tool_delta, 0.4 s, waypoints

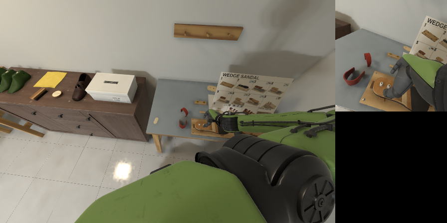R 234 627 321, -26 97 0, 21 5 98, 34, tips 15 13 124, 15 81 125, 6 43 74, -10 40 66. Base. Head -22 58. Camera 724, 0 85 53, 100 0 0

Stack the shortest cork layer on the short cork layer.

R502498495499498501500t500500500i500500500m500500500r500499500 B500500500
